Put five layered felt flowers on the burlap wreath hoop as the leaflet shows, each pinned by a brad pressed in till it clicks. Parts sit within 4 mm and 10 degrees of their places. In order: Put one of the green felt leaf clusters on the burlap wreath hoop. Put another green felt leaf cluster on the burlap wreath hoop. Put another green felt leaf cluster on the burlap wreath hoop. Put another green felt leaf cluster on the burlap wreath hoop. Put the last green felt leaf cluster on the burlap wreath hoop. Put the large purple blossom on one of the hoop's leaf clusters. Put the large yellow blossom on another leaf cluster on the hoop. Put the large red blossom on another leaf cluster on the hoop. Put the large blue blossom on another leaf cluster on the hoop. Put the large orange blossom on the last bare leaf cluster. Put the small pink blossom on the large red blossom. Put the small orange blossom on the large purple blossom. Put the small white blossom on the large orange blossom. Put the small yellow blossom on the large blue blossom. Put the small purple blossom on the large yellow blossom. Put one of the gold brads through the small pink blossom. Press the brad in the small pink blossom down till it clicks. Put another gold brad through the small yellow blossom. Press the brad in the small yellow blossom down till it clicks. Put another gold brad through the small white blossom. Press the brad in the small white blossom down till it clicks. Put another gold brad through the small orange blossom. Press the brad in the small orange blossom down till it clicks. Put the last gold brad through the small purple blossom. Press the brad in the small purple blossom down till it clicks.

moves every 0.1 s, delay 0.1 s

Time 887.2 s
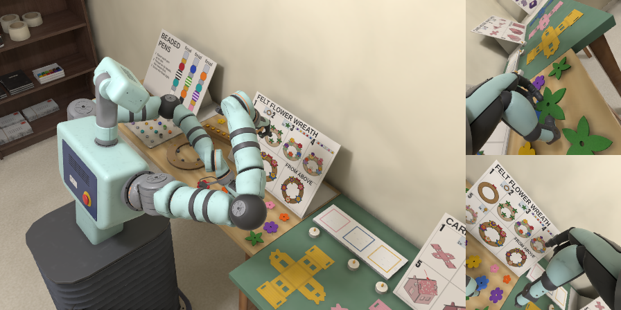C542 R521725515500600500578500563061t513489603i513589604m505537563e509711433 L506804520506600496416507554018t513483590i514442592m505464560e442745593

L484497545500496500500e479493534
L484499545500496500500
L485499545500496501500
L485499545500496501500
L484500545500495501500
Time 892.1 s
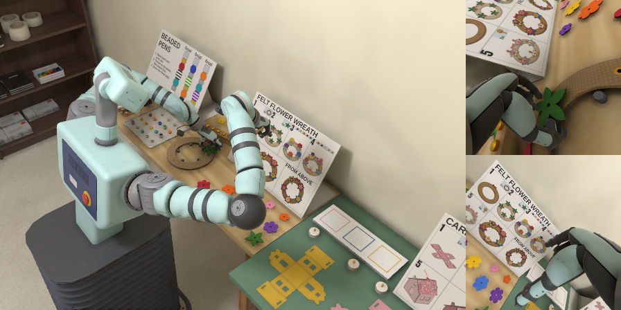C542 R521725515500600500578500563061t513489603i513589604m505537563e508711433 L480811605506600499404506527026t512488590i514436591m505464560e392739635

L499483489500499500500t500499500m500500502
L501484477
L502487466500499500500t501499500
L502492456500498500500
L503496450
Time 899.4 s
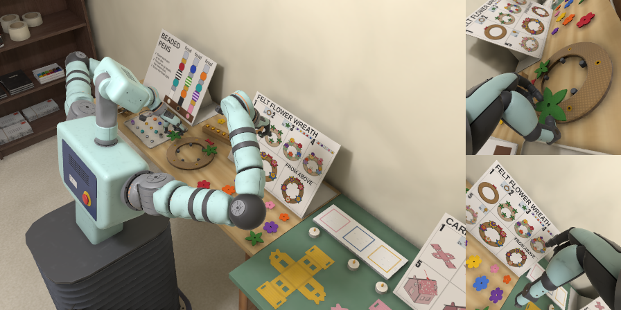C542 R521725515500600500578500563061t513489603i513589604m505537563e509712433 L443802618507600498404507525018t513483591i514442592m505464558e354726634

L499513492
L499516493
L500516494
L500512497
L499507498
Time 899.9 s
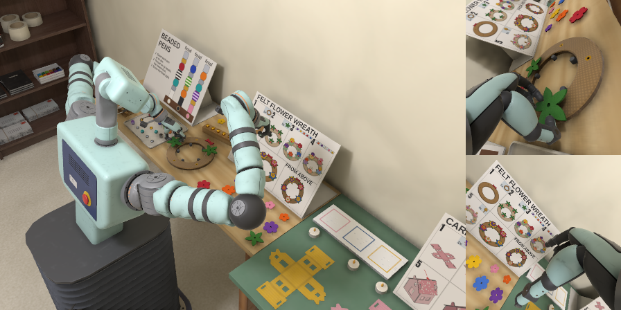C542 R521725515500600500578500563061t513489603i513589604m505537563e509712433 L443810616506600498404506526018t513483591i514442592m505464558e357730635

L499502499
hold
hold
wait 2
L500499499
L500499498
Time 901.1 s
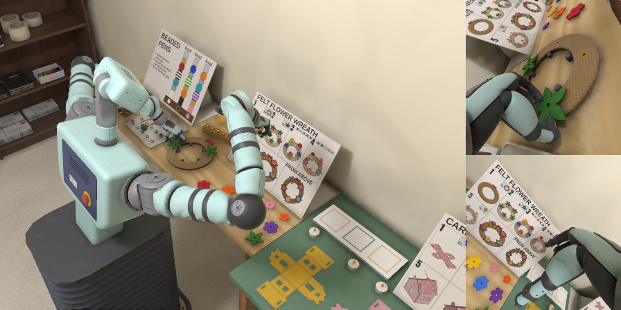C542 R521725515500600500578500563061t513489603i513589604m505537563e509712433 L443812615506600499404506527018t513483591i514442592m505464558e357731635

hold
L499499500i500501500
Lt499500500i500501500
Lt500501500i500499500
Lt500502500i500498500
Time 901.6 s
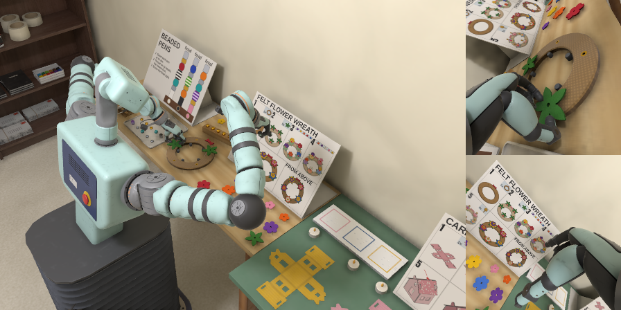C542 R521725515500600500578500563061t513489603i513589604m505537563e509712433 L443812616506600499404506527018t513483591i514442592m505464558e357731635

Lt500503500i500497500
Lt499504500i499497500
Lt500503500i500496500
Lt500500499i499496500m500500502
L499496499t501498500m500500503
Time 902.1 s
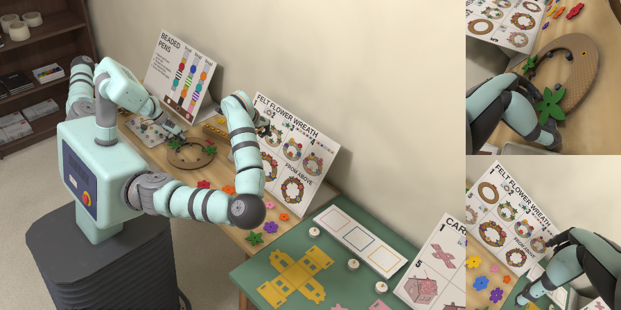C542 R521725515500600500578500563061t513489603i513589604m505537563e509712433 L443812616506600499404506527024t513488591i514438592m505464558e357731635

L499491499t500498500m500500503
L501486499500499499500t500500501i500498499m500500502
L503482500500497499500t500501500
L510480503500493500500i500499500
L520480507500490500500
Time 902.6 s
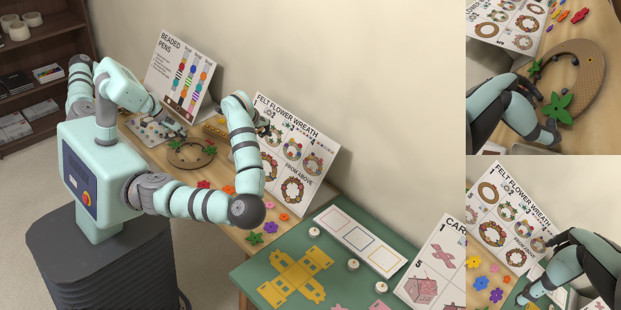C542 R521725515500600500578500563061t513489603i513589604m505537563e509712433 L444807616507600499403507525025t513487591i513434591m505464562e356729635

L531484512500488500500
L540489515500488500500
L545493517500488500500
L546496517501487500500e543508503
L546498517501487499500
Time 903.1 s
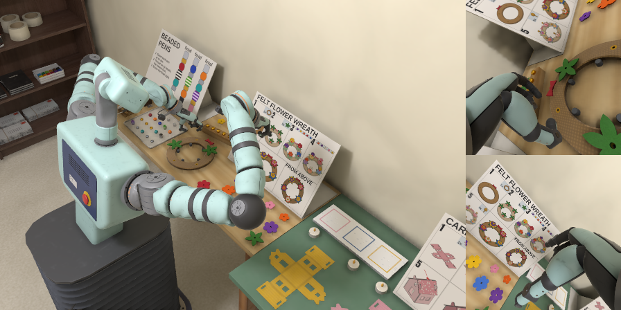C542 R521725515500600500578500563061t513489603i513589604m505537563e509712433 L462800623506600499400506504026t513487591i513434592m505464562e369731637

L546498517501488499500
L546499517501488499500
L546499518501487499500
L546501518501487499500
L545504517501487499500
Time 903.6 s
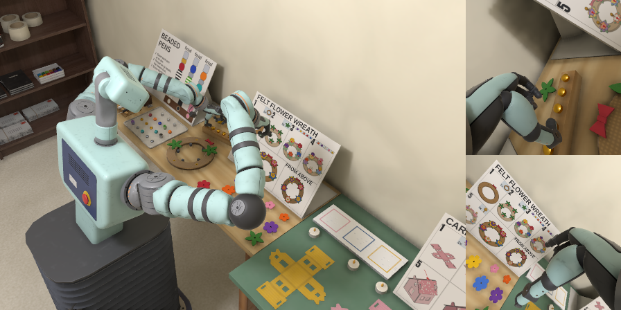C542 R521725515500600500578500563061t513489603i513589604m505537563e508711432 L488800632505600501402505480026t513487591i513434592m505464562e392735635

L540508515501487499500
L530514511502488499500
L519517507502489499500e528513485
L509517504501490499500
L503512502501493499500
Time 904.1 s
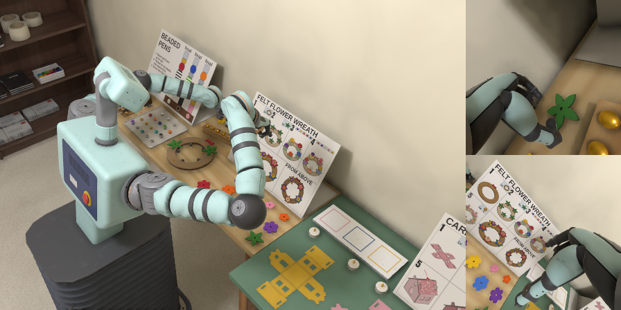C542 R521725515500600500578500563061t513489603i513589604m505537563e508711432 L508806639505600502409506458026t513487591i513434592m505464562e413742626

hold
hold
hold
hold
hold
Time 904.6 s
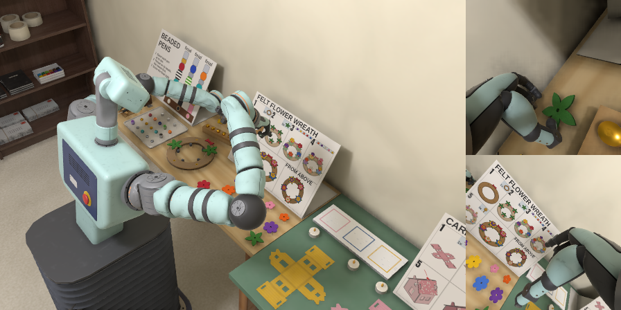C542 R521725515500600500578500563061t513489603i513589604m505537563e508711432 L509810639506600504412507453026t513487591i513434592m505464562e415744625

L498499500
hold
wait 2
L497503499
L496509498499499500500
L497510498
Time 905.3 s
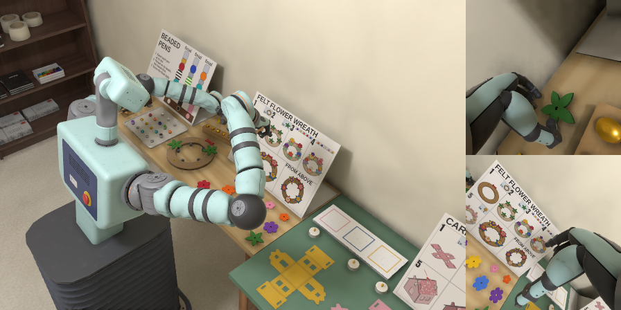C542 R521725515500600500578500563061t513489603i513589604m505537563e508711432 L508811639506600503412507452026t513487591i513434592m505464562e414745625

L498507499
L498505500
L498503500
L499501500
Lt500497500i500503500
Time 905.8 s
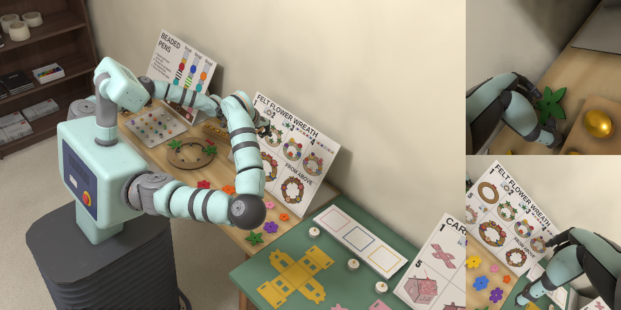C542 R521725515500600500578500563061t513489603i513589604m505537563e508711432 L508815639506600503413506452026t513487590i513434592m505464562e415747624

Lt501495500i501505500
Li501505500
Li501505500
Li500505500
Li500503500
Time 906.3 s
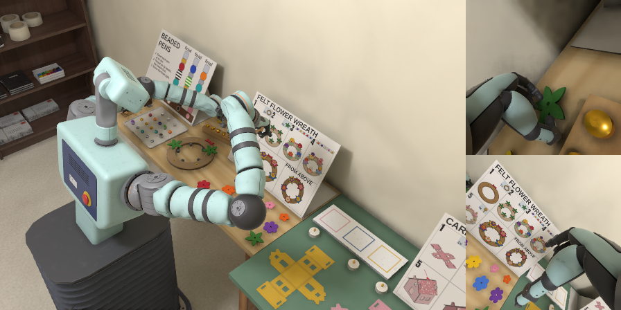C542 R521725515500600500578500563061t513489603i513589604m505537563e508712433 L508815639505600503413506452019t514484590i514440592m505464562e415748624

Lt500501500i500501499
Lm500500498
L498499499t500499500i501503499
L498495499m500500498
L498490500i500503500m500500498
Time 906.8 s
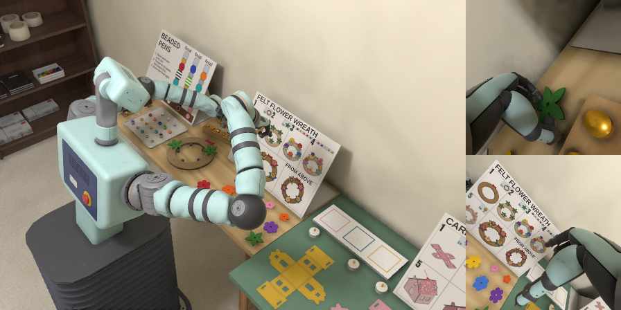C542 R521725515500600500578500563061t513489603i513589604m505537563e508712433 L508815639505600503413506452019t514484590i514441591m505464560e415748624

L497483500500498500500
L495479498500495500500
L488475495500493500500
L479473493500491500500
L467478490500490500500e478479512
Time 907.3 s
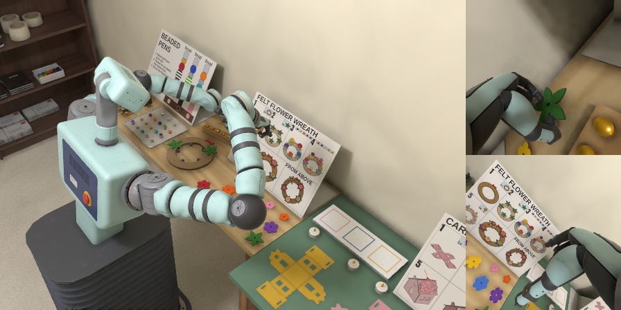C542 R521725515500600500578500563061t513489603i513589604m505537563e508711432 L504805638505600503417506445018t514483590i514442592m505464559e412742627

L458484487500489500500
L454491486500489501500
L453497485499490501500
L453500485499490501500
L453500485499489501500
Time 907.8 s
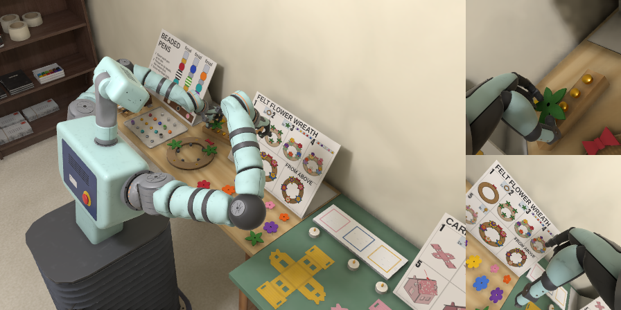C542 R521725515500600500578500563061t513489603i513589604m505537563e508711432 L481799631506600505430507429018t514483590i514442592m505464559e396734634

L457501486499489501500
L463503488500490501500e487495502
L471505491500491502500
L480505493499493502500
L489504496499496501500
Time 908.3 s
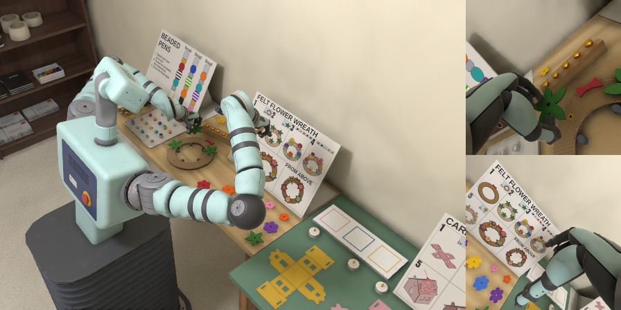C542 R521725515500600500578500563061t513489603i513589604m505537563e508711433 L462801625504600505444507418018t514483590i514442592m505464559e385731636

L496501499
hold
hold
L502507498
L505515497
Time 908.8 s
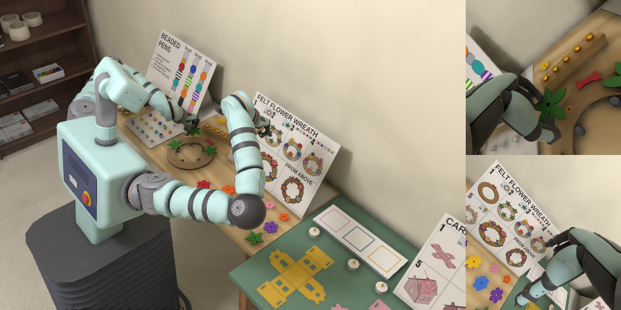C542 R521725515500600500578500563061t513489603i513589604m505537563e508711433 L460803625504600505445506416018t514483590i514442592m505464559e385731636

L504517497501501500500
L503516498
L501513498
L499507499
hold
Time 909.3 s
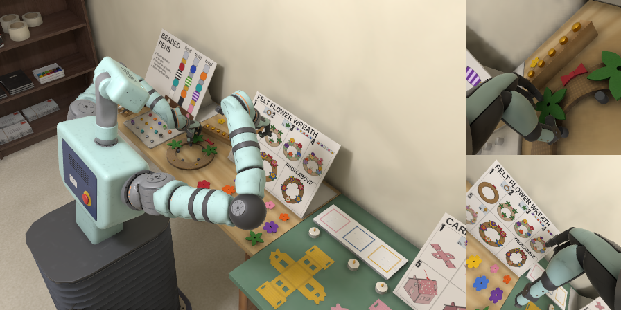C542 R521725515500600500578500563061t513489603i513589604m505537563e508711433 L463812624503600506445507417018t514483590i514442592m505464559e389738636

L499500499
hold
L499499500
Li500501499
Li500501500
Lt500501500i500499500
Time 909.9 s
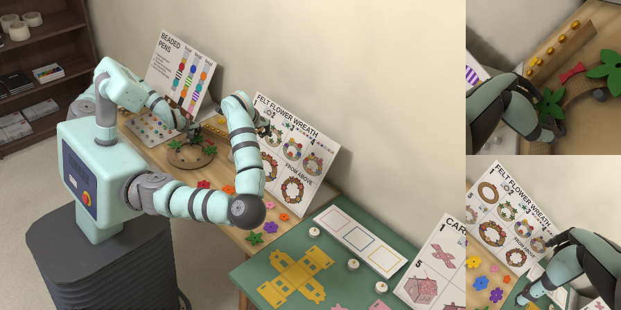C542 R521725515500600500578500563061t513489603i513589604m505537563e508711433 L462812624503600506445507417018t514483590i514442592m505464559e389738636

Lt500502500i500499500
Lt500503500i500498500
Lt500503500i500497500
Lt499504500i500496500
hold
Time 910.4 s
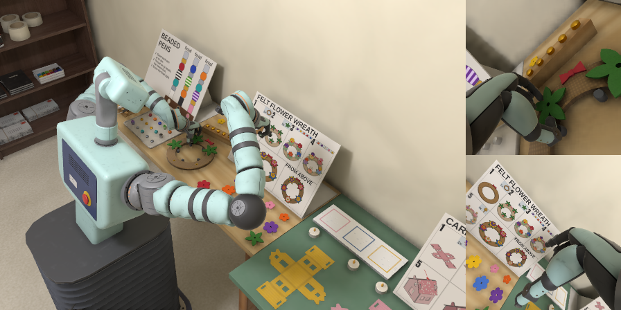C542 R521725515500600500578500563061t513489603i513589604m505537563e508711433 L462812624503600506445507417021t514486590i514439592m505464559e389738636

L499498499t499503500
L499494499
L499489500t500502500
L499484500t501499500i499499500m500500502
L499480500t501497500m500500503
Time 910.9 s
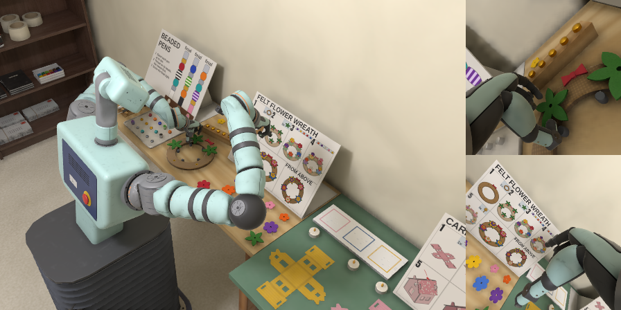C542 R521725515500600500578500563061t513489603i513589604m505537563e508711433 L462810624503600506445507417026t513489590i514436592m505464559e388737636

L499473500
L499469499m500500502e496480500
L499468499e497479499
L500471500
L500482500
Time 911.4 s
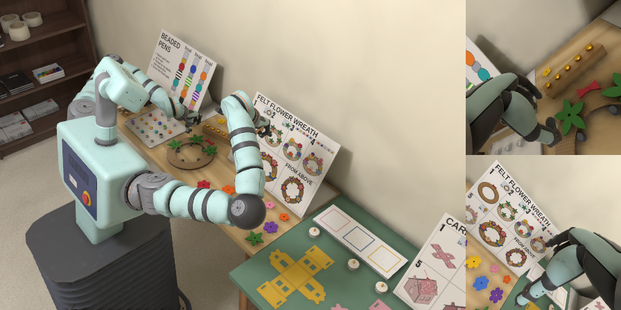C542 R521725515500600500578500563061t513489603i513589604m505537563e508711433 L462796624504600506445507417024t514486590i513436592m505464562e386728636

hold
hold
hold
B500499500
B500490500
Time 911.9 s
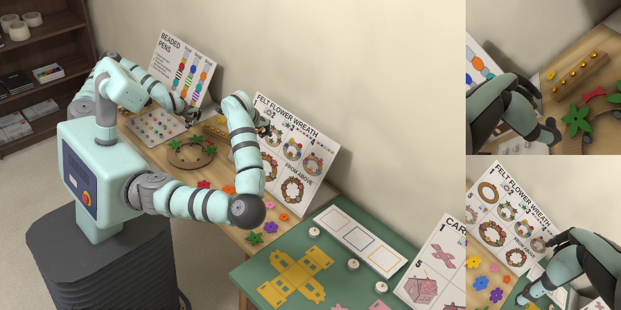C542 R521725515500600500578500563061t513489603i513589604m505537563e508711433 L463792624503600506445507417024t514486590i513436592m505464562e385726636

B500476501
B500467501
B500467501
B501476500
hold
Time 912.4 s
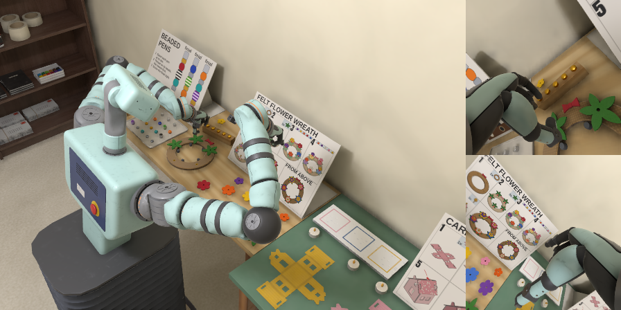C542 R531725503499600500578500563061t513489603i513589604m505537563e516711423 L472791612503600506445507417024t514486590i513436592m505464562e393726626

hold
hold
hold
hold
hold
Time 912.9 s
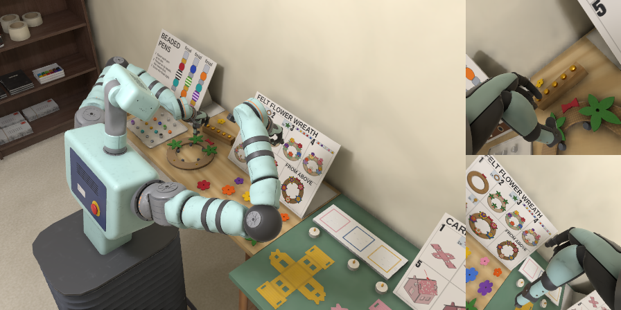C542 R530724505500600500578500563061t513489603i513589604m505537563e518711422 L471792613504600505445507417024t514486590i513436592m505464562e394726625

hold
hold
hold
hold
L502499492500503500500t499502500i500498499
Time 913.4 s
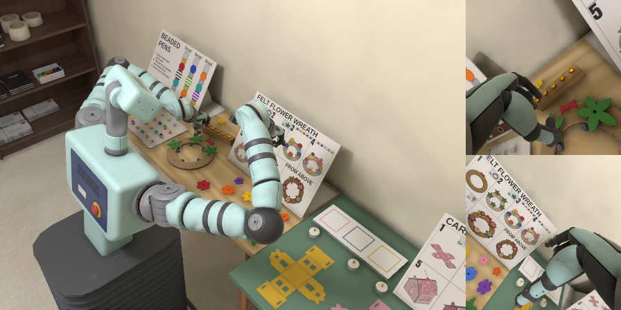C542 R530725504500600500578500563061t513489603i513589604m505537563e518711421 L472792613503600506445507417024t514486590i513436592m505464562e394726624

L506500484500506500500
L510501476500509500500i500498500
L512501469500511500500
L515502460500513500500
L518503454500513500500
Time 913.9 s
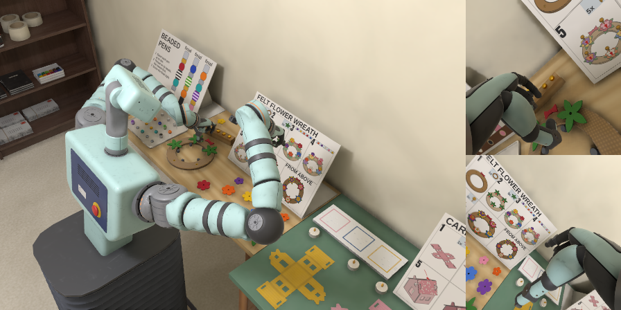C542 R531725504500600500578500563061t513489603i513589604m505537563e518711421 L477793600504600505433507426027t513488590i513433592m505464562e400727624

L520503451500513499500
L521503450499513499500e537506486
L520503450499513500500
L519503450500513500500
L520503451500513499500
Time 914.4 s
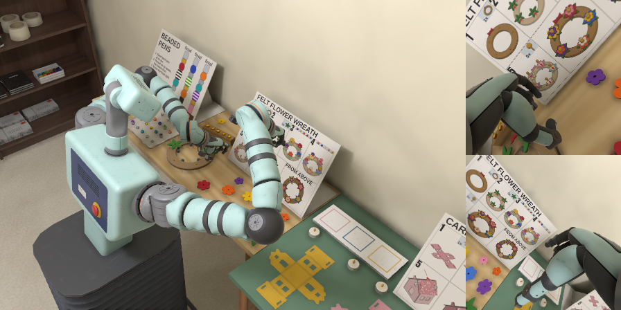C542 R531725504500600500578500563061t513489603i513589604m505537563e518711421 L488796573505600504417506445027t513488590i513433592m505464562e420731616

L520503451499513499500
L519503451499514500500
L519503451499514500500
L520502451499513499500e528508471
L520502451499513499500e526507469
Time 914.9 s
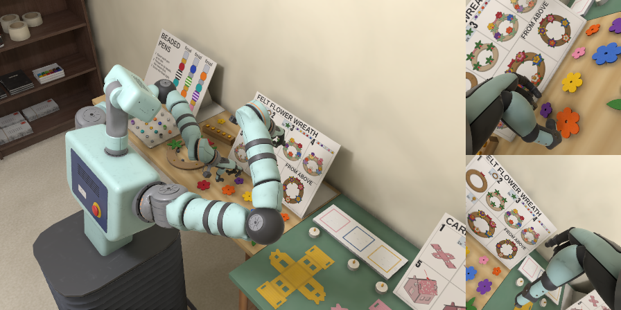C542 R531725504500600500578500563061t513489603i513589604m505537563e518711421 L500798545505600502405506468027t513488590i513433592m505464562e438737602

L520503451500513499500e523509469
L520503451500513499500e521510467
L520503451499513499500e519511466
L520503452499513499500e516510465
L519504452499513499500e514511463
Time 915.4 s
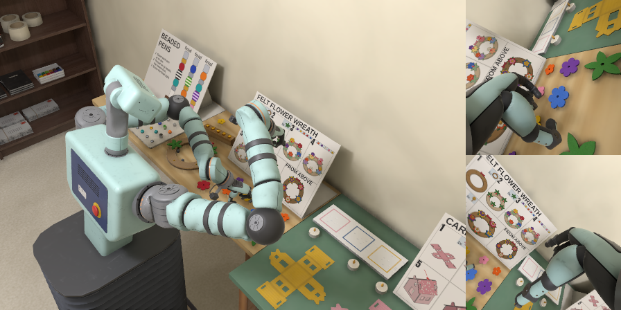C542 R531725504500600500578500563061t513489603i513589604m505537563e518711422 L511801517506600501400506492027t513488590i513433592m505464562e452741583

L519506454499513499500e512511463
L516509461499513499500
L513512470499513499500
L508513482499511499500
L503513491499509498500
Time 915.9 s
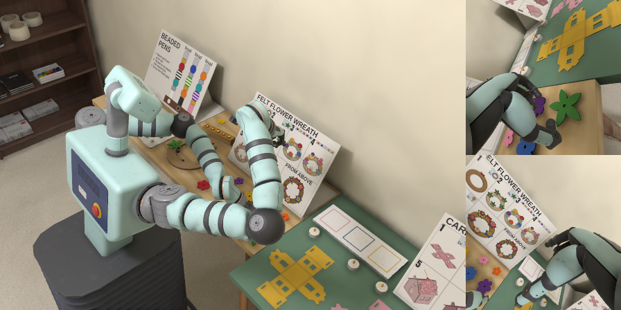C542 R531725504500600500578500563061t513489603i513589604m505537563e518712422 L520807495505600499402505517027t513488590i513433592m505464562e457747564

L501507498
hold
L499498501500500500500
hold
hold
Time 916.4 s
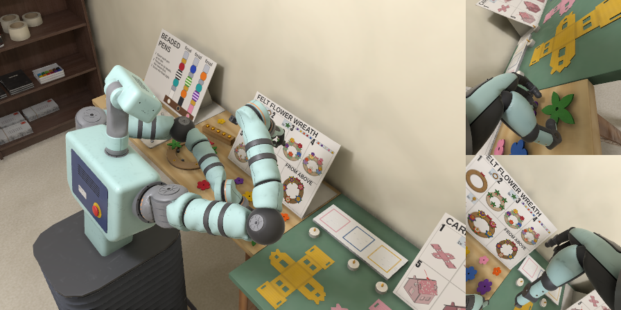C542 R531725504500600500577500563061t513489603i513589604m505537563e518712422 L521810494506600499403506522027t513488590i513433592m505464562e457750562

L498504500
L498510501
L499510501
L499508500
L498505500
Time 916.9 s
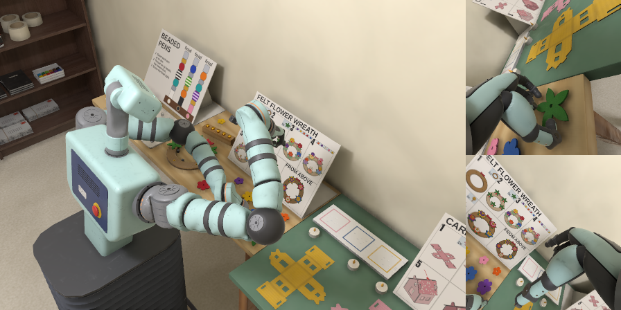C542 R531725504500600500577500563061t513489603i513589604m505537563e518712422 L521814494506600499403506522027t513488590i513433592m505464562e456752561

L498503500
hold
hold
Lt501496501i500505500
hold
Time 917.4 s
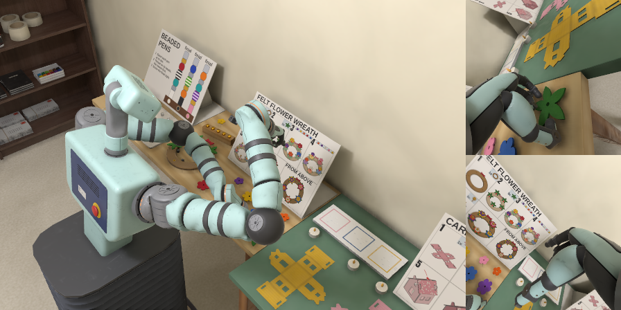C542 R530725504500600500578500563061t513489603i513589604m505537563e518712422 L520815494506600499403506522026t512487590i513433592m505464562e456753561

Li500505500
Lt501497500i501505500
Li501505500
L500501500t501499500i501505500
Lt500502501i500501500
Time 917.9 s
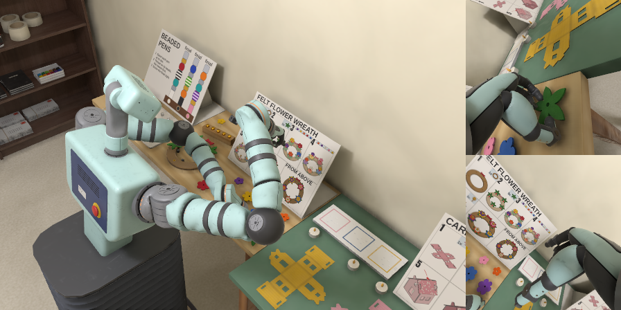C542 R531725504500600500577500563061t513489603i513589604m505537563e518712422 L520815494506600499403506522020t513485590i514441592m505464562e456753561

Lt500500501i500501499m500500499
L499498500m500500498
L499493500t500498500i500502499
L498487501m500500498
L496482503
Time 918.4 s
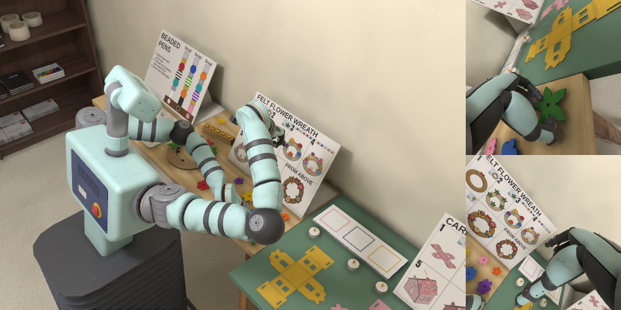C542 R531725504500600500578500563061t513489603i513589604m505537563e518712422 L521814494506600499403506522019t513484590i514442591m505464560e456753561

L493479510500501500500i500502500e500485514
L488478519m500500499e497483524
L482481528e493485533
L477487536
L475492541
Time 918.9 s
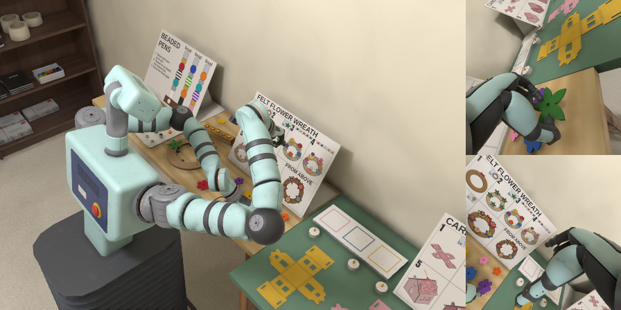C542 R531725504500600500577500563061t513489603i513589604m505537563e518711422 L515804504507600499403507523018t513483590i514442592m505464559e455745572

L474496543
L473498543500501501500
L473499543
L474499543e470494538
L474499543e468492535
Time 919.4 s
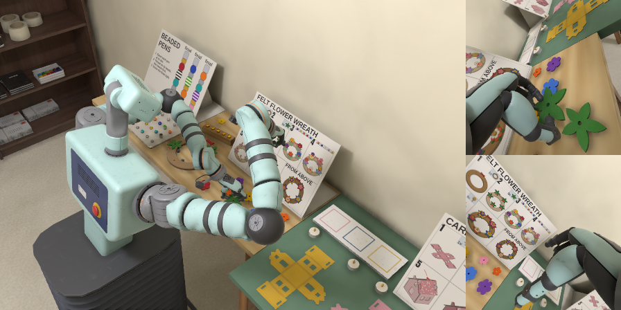C542 R531725504500600500577500563061t513489603i513589604m505537563e518711421 L501803528507600498403507524018t513483590i514442592m505464559e443743596

L473499543e465493533
L473499543e462493531
L474499542500501500500e460492528
L474499542
L473499543
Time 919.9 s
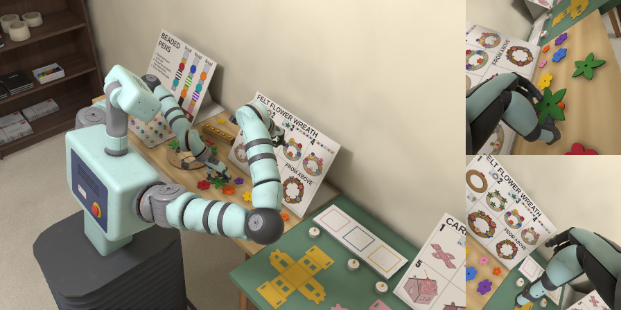C542 R531725504500600500577500563061t513489603i513589604m505537563e518711421 L488802551507600498403508525018t513483590i514442592m505464559e423739615

L473499543501501501500
L474499543
L474499543
L475499540
L478499535
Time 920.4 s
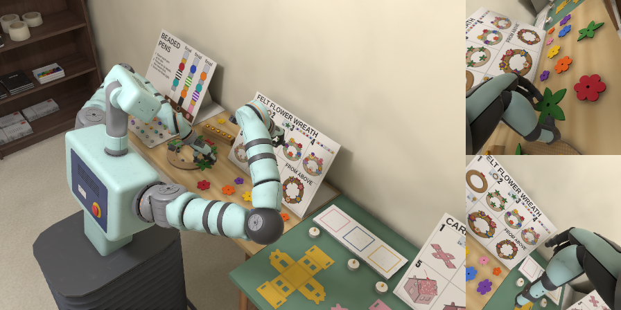C542 R531725504500600500577500563061t513489603i513589604m505537563e518711421 L474802575507600498404507526018t513483590i514442592m505464559e397733625

L482499529
L486499523e484486499
L491499514e491491499
L496499506e496497500
hold
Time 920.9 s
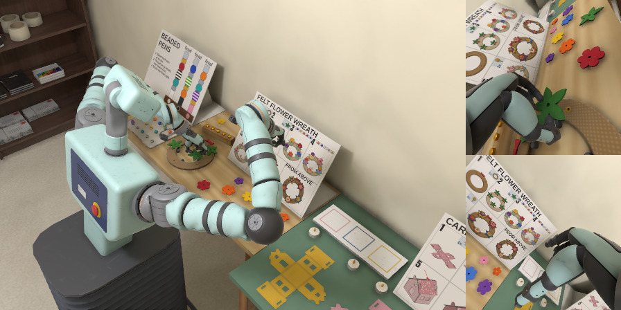C542 R530725504500600500578500563061t513489603i513589604m505537563e518711421 L467802588507600498404507526018t513483590i514442592m505464559e384727625

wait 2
L499498499
L499499498
L499506495500501500500
L499514493
L500517493
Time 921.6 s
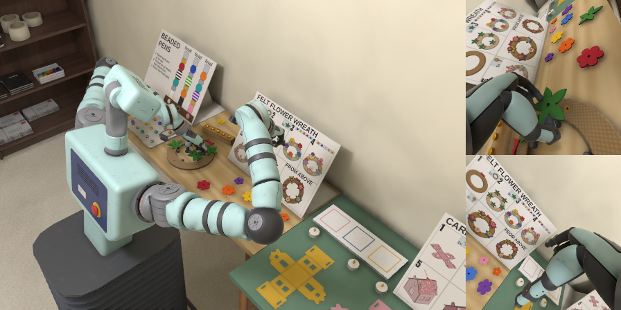C542 R530725504500600500577500563061t513489603i513589604m505537563e518711421 L467804587506600499404506526018t513483590i514442592m505464559e384728625

L500517495
L499513497
L498507499
L499502499
hold
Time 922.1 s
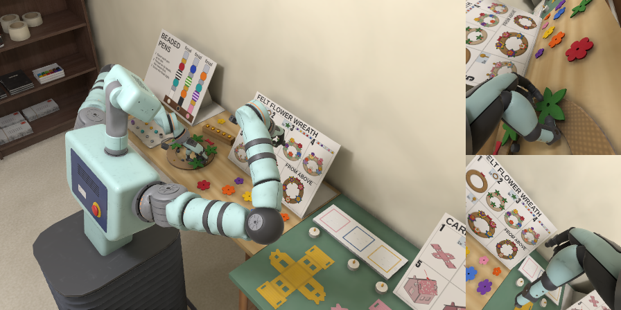C542 R531725504500600500577500563061t513489603i513589604m505537563e518711421 L467812585506600498404506527018t513483590i514442592m505464559e386735626

hold
hold
hold
hold
hold
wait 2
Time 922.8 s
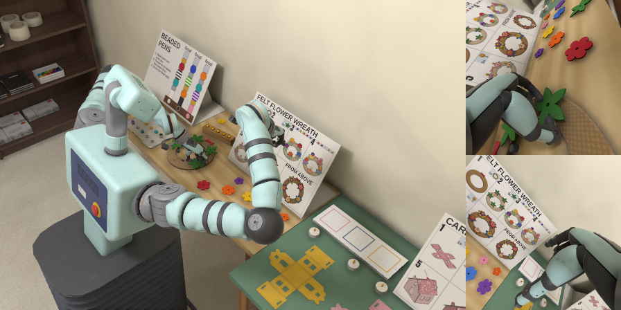C542 R530725504500600500577500563061t513489603i513589604m505537563e518711421 L467812585506600498404506527018t513483590i514442592m505464559e386735626

Li500501500
Lt500501500i500499500
Lt500502500i500498500
Lt500503500i500497500
Lt499504500i499497500
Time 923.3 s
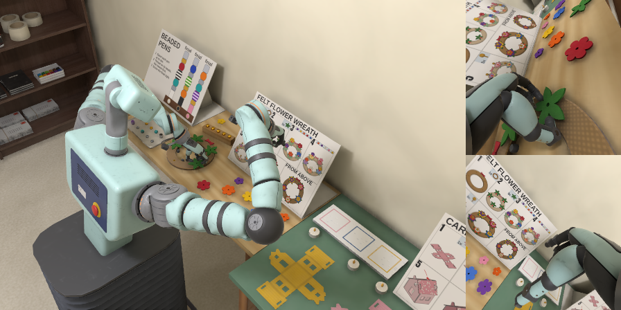C542 R530725504500600500577500563061t513489603i513589604m505537563e518711421 L467812585506600498404506527020t513485590i514440592m505464559e386735626

Li499496500
Lt500500501i499496499m500500502
L499496499t501499500
L499492499i500499500
L501487497500499500500t501501500i500498500m500500501
